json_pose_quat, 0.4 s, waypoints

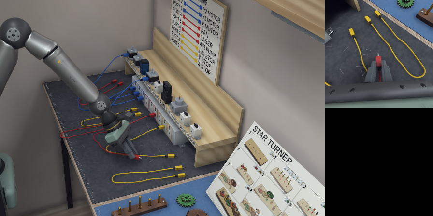R -95 -532 42, -35 -45 -82, -79 62 0, 12. Camera -1267 -195 1025, 79 -30 -54, -33 -94 4
{"arm": {"position": [-0.095, -0.532, 0.042], "rotation": [0.269, 0.419, -0.857, 0.130], "gripper": 0.012}}

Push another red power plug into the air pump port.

{"arm": {"position": [-0.015, -0.616, 0.112], "rotation": [0.230, 0.608, -0.735, 0.192], "gripper": 0.000}}
